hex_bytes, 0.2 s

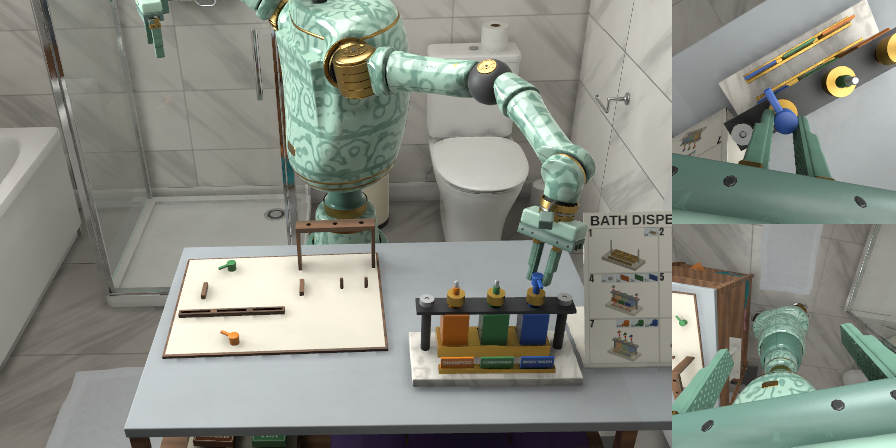R -466 594 1817, 0 100 0, -36 0 93, 110. L 353 842 1150, -19 96 -21, -73 0 68, 21. Base. Camera 1032, -2 53 85, 100 3 0

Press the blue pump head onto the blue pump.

8007FC8008008008000008168047B47F78067F4B88800800800
